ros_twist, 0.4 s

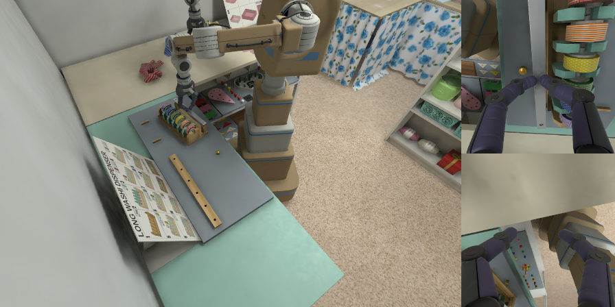R 385 -241 989, -1 0 -100, -97 -25 0, 57, tips 0 -37 146, 0 37 146. L 437 156 901, 1 2 -100, 78 63 2, 2, tips 0 10 145, 0 -9 145. Base. Camera 306 1026 1675, -5 -60 -80, -100 7 0

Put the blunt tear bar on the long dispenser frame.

right_twist: {linear: {x: 0.000, y: 0.000, z: 0.000}, angular: {x: 0.00, y: 0.00, z: 0.00}}
right_gripper: {position: 0.058}
right_thumb: {thumb_x: 0.000, thumb_y: 0.000, thumb_z: 0.000}
right_index: {index_x: 0.000, index_y: 0.000, index_z: 0.000}
left_twist: {linear: {x: 0.000, y: 0.002, z: -0.020}, angular: {x: 0.00, y: 0.00, z: 0.00}}
left_gripper: {position: 0.000}
left_thumb: {thumb_x: 0.000, thumb_y: 0.000, thumb_z: 0.000}
left_index: {index_x: 0.000, index_y: 0.000, index_z: 0.000}
cmd_vel: {linear: {x: 0.000, y: 0.000}, angular: {z: 0.000}}
